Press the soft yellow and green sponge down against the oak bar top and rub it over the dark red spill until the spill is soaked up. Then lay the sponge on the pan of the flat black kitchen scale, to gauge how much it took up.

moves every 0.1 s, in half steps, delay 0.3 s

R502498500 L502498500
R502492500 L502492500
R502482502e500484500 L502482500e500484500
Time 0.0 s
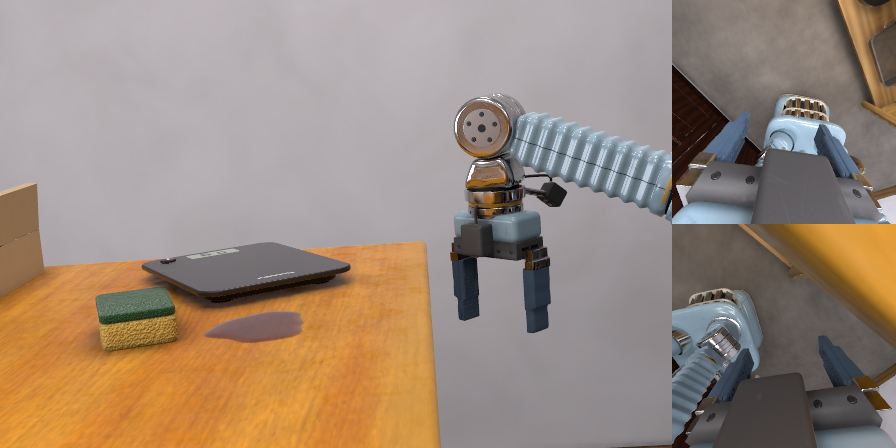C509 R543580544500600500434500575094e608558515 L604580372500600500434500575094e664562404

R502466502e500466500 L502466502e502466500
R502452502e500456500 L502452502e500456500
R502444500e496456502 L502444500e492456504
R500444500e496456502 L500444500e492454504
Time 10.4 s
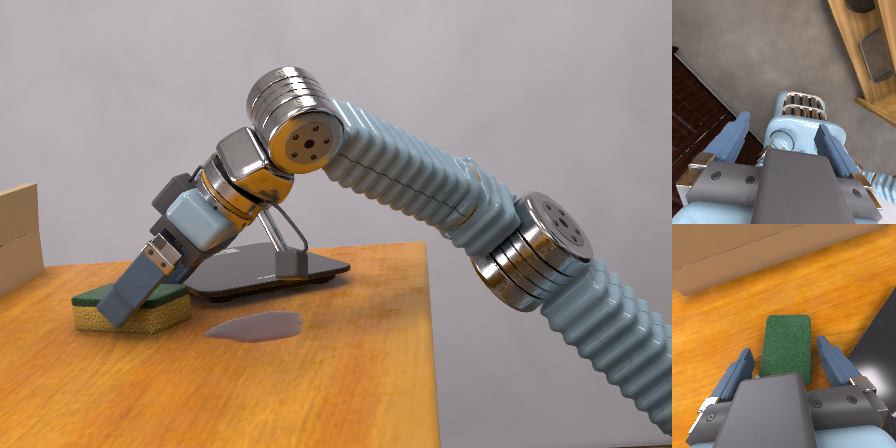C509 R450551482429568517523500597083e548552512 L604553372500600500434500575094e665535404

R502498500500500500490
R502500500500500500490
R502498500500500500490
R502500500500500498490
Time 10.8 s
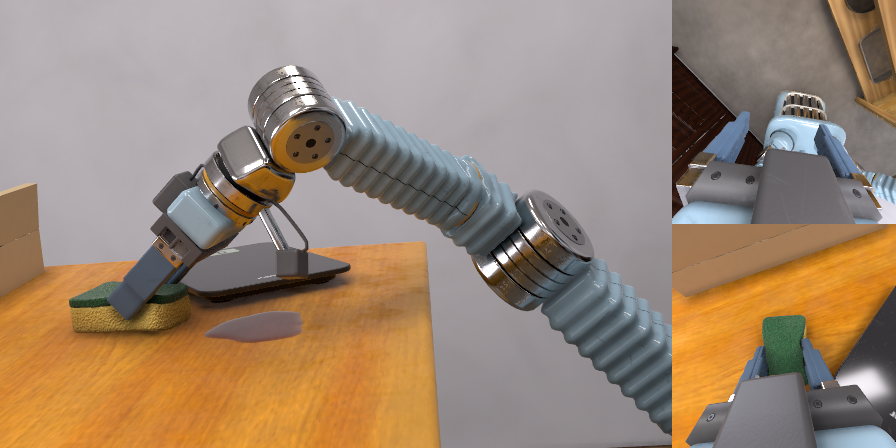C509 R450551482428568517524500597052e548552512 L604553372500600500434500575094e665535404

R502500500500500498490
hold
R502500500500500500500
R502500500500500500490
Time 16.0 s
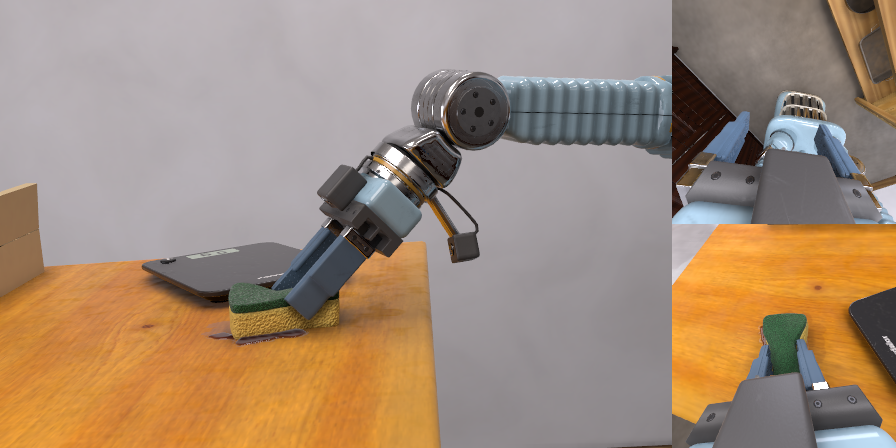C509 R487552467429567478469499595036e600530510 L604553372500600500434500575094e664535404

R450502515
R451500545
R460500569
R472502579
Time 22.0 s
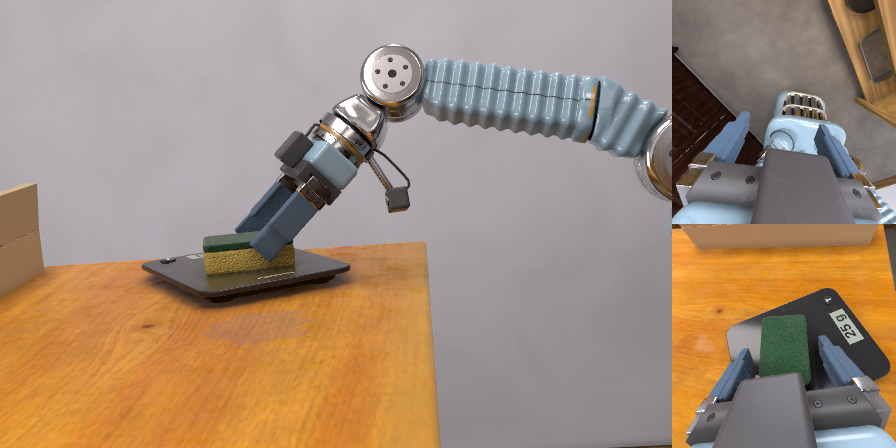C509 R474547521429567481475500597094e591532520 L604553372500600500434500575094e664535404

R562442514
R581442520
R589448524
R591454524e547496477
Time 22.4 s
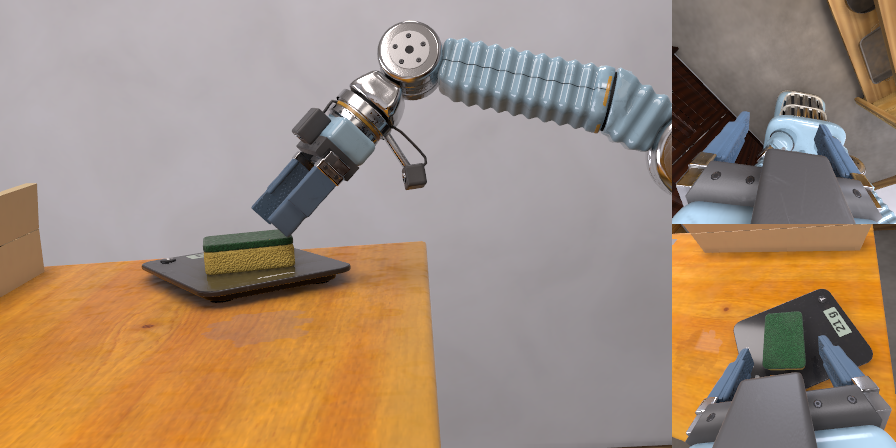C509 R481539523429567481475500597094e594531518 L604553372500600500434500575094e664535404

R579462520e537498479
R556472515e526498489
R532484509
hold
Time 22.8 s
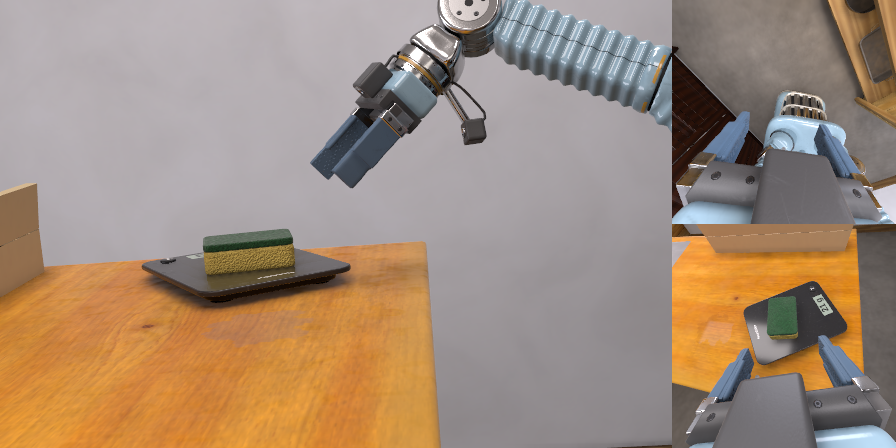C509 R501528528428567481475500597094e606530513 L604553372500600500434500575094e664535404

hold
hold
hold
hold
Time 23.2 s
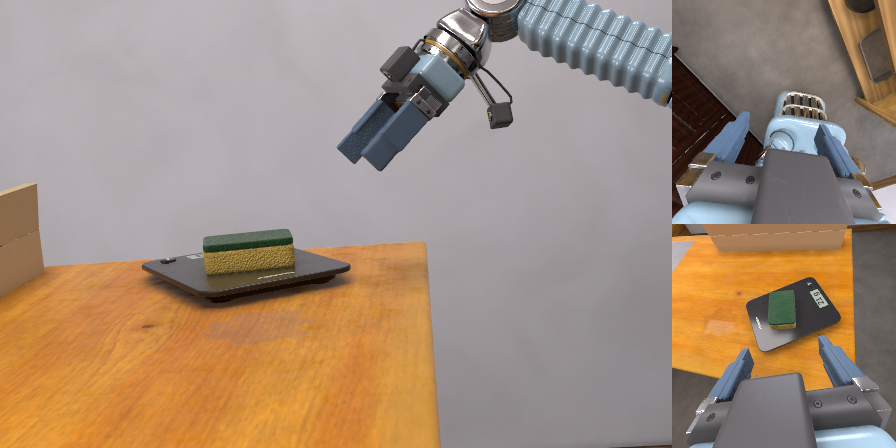C509 R504527529428567481475500597094e608530513 L604553372500600500434500575094e664535404

hold
hold
hold
hold
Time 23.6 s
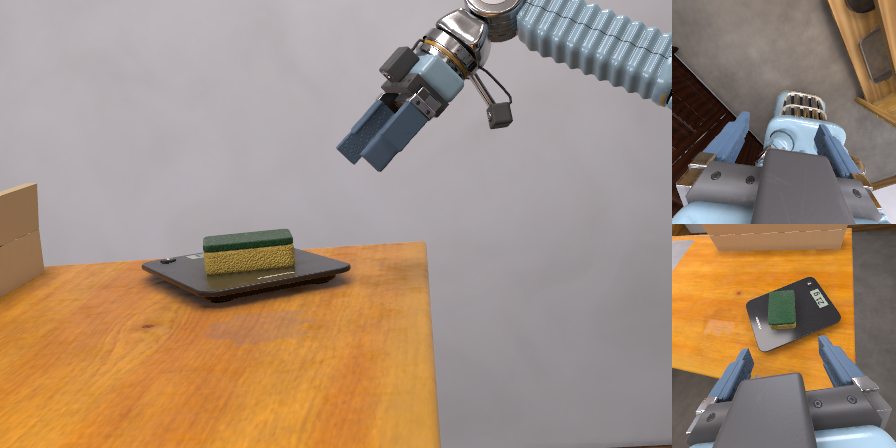C509 R504527529429567481475500597094e608530513 L604553372500600500434500575094e664535404

hold
hold
hold
hold
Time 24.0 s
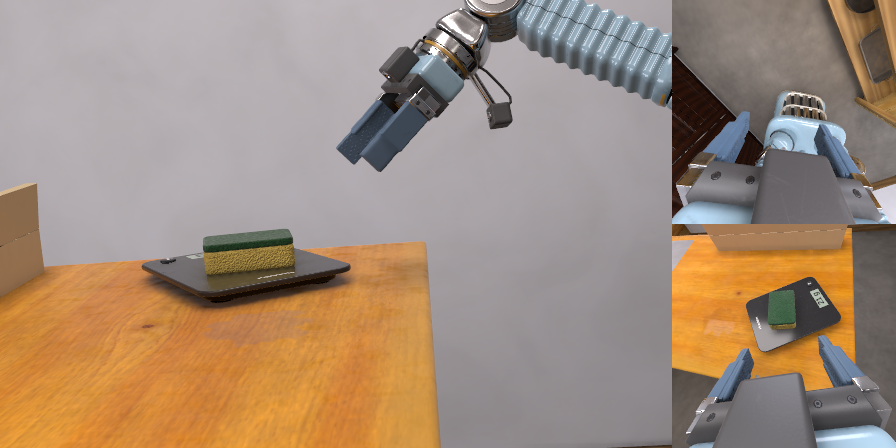C509 R504527529429567481475500597094e608530513 L604553372500600500434500575094e664535404

hold
hold
hold
hold
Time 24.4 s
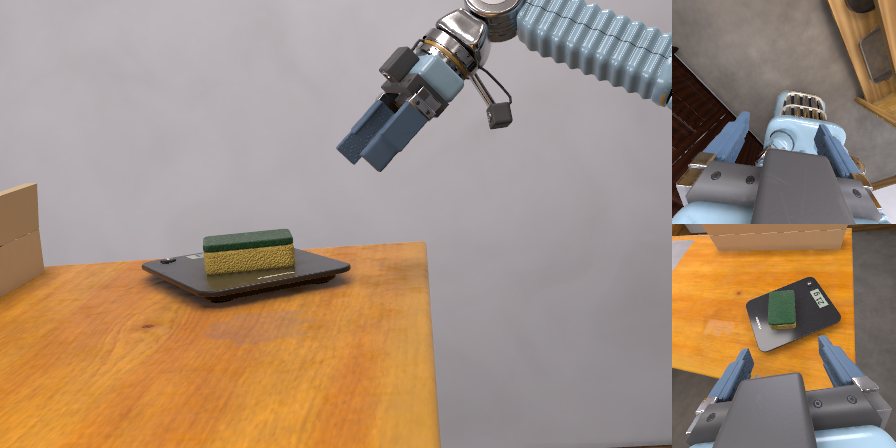C509 R504527529429567481475500597094e608530513 L604553372500600500434500575094e664535404

hold
hold
hold
hold
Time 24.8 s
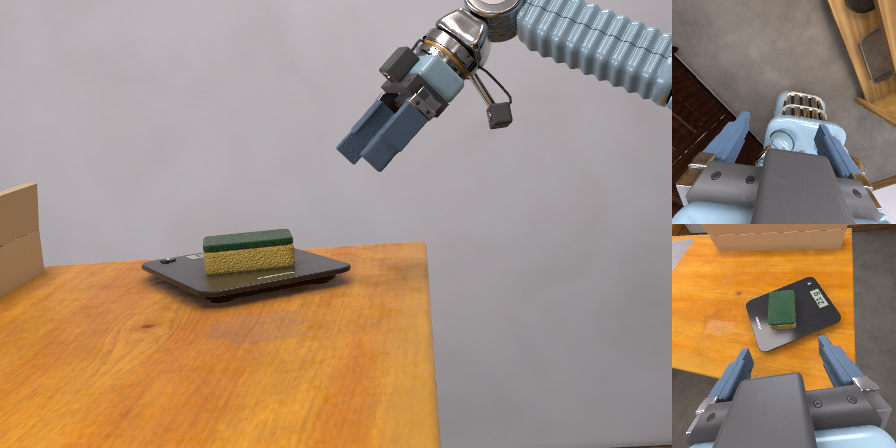C509 R504527529429567481475500597094e608530513 L604553372500600500434500575094e664535404

done
